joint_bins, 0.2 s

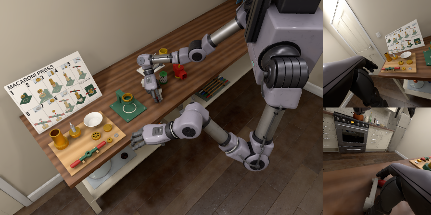R joints 39 3 41 37 -100 -88, 491 -204 839, -32 -3 -95, -4 100 -2, 96, tips 15 -12 123, 26 105 125, 5 107 125, -11 40 66, -27 38 60. L joints -2 16 135 12 -78 14, 471 297 1083, 28 -8 -96, -96 -2 -28, 96, tips 15 12 123, 26 -105 124, 5 -106 125, -16 -106 122, -40 -102 103. Torso joints 641. Base. Camera 350 791 1854, 8 -65 -75, -100 -9 -3

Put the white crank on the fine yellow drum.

128 128 128 128 128 128 253 128 133 128 128 125 128 128 127 128 128 128 128 128 128 128 128 128 128 128 128 128 255 128 128 128 128 128 128 128 128 128 128 128 128 128 128 128 128 128 128 128
